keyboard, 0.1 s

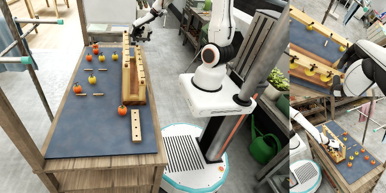R 0 474 1141, 3 100 -2, -100 3 4, 9, tips 24 45 155, 25 89 156, 9 62 105, -14 57 93, -31 56 85. Base. Camera 1484, 4 64 76, 100 -6 0

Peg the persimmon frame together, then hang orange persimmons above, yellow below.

> a15 r17 w2 e2 l1 x1
